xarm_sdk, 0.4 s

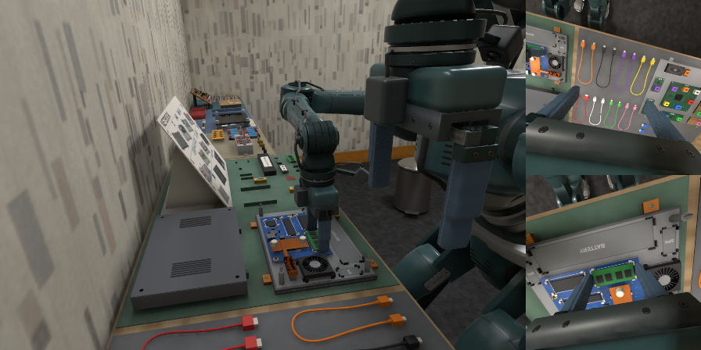R 388 20 36, -1 1 -100, 1 100 1, 71. L 398 325 266, 0 0 -100, 0 100 0, 110. Base. Camera 570 576 407, -12 -92 -37, -99 15 -5
right.set_servo_cartesian([387.8, 20.1, 36.1, 179.6, -0.3, 179.4])
right.set_gripper_position(549)
left.set_servo_cartesian([397.7, 325.2, 265.8, -180.0, 0.0, -179.9])
left.set_gripper_position(850)
base.move(0.0, 0.0, 0.0)

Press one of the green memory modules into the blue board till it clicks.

right.set_servo_cartesian([390.7, 20.1, 41.9, 179.9, 0.1, 179.4])
base.move(-0.2, -0.2, 0.0)
